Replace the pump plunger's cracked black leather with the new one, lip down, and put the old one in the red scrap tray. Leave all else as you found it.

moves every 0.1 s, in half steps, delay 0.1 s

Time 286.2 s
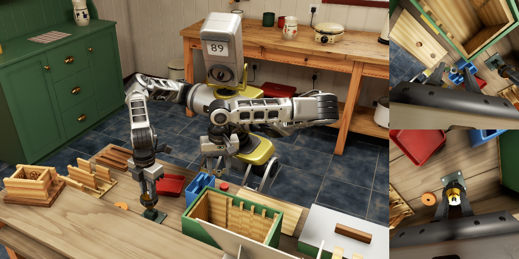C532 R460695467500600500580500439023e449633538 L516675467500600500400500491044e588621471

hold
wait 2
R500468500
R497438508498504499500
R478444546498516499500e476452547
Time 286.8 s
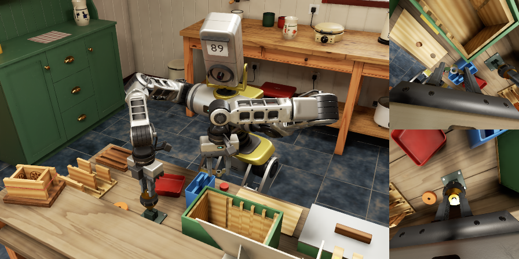C532 R460691467500600500579500439023e449632538 L516675467500600500400500491044e588621471

R456476587500530500500e446444580
R448520604500536500500e434458590
R451556601501536498500e437480583
R454580596503534500500e433508575
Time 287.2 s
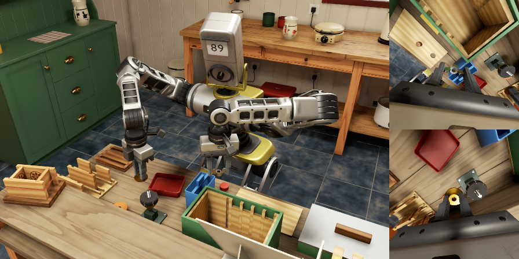C532 R451689484500600499565499424023e440622552 L516675468500600500400500491044e588621471

R454586593503532500500e427532570
R456586590500530500500e427548570
R461586581500528500500e436556564
R475580556500520500500e451560541
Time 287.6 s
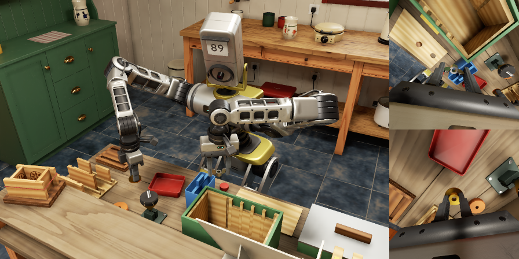C532 R441708504500600499545499411023e425627568 L516675467500600500400500491044e588621471

R488568529502510501500e469550514
R496546509502504501500e487528497
R499526502 L500500500
R500510500
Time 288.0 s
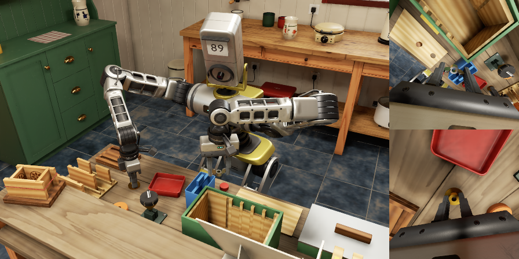C532 R439720510500600500538500407023e417637573 L516675467500600500400500491044e588621471

R500502500
hold
hold
R500502500500500500513
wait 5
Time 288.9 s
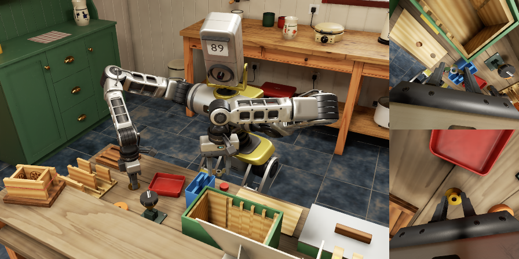C532 R439721510500600500538500408036e417638573 L516675468500600500400500491044e588621471

R500490500
R500474500
R507450485498494499540
R519428462500486500500
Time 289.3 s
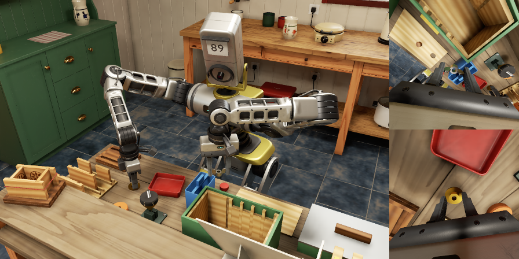C532 R438719510500600500538500408036e417637573 L516675467500600500400500491044e588621471

R529414439500480500500
R537410425500474500500e542470442
R540410418500470500500e551472433
R543410414500470500500e557478428
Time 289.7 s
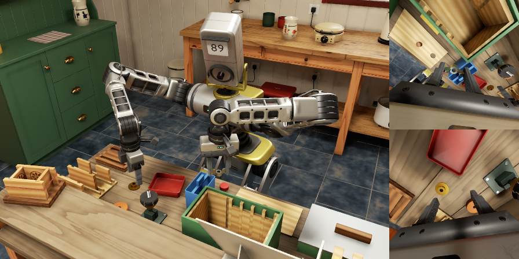C532 R444702498500600500551500414076e423632566 L516675468500600500400500491044e588621471

R546426407500468500500
R552456396500464500500
R550496402500466500500
R537534422500474500500
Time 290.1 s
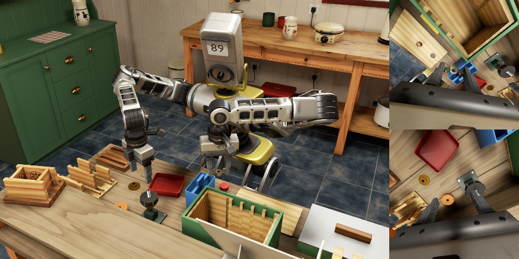C532 R454686478500600500570500429076e437630548 L516675468500600500400500491044e588621471

R521558453497484500500
R506568479497492500500
R498554496
R497530500
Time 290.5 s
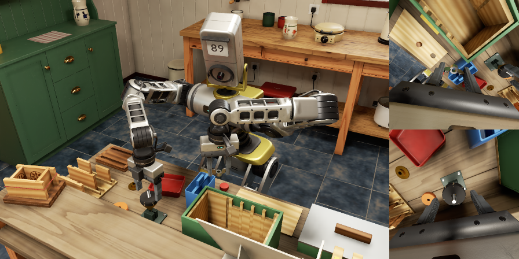C532 R460696467501600500579500439076e444639537 L516675467500600500400500491044e588621471

R500510500500502500478
hold
hold
hold
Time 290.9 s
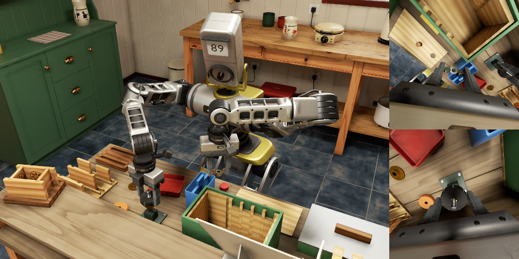C532 R460700467500600500579500439058e444640537 L516675468500600500400500491044e588621471

hold
R500500500500500500494
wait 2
R500484500
R500464500
R500442500e514470505
R501432508500498500500
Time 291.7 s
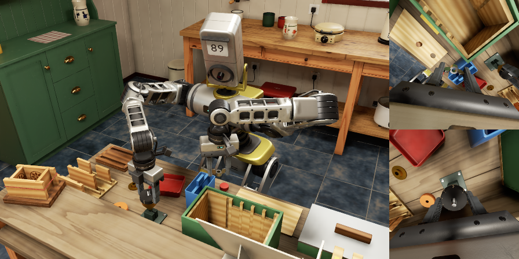C532 R460696467501600500579500439059e444639537 L516675467500600500400500491044e588621471

R511444541499492502500
R521470581500486500500
R526498601500482500500
R528522605501480498500
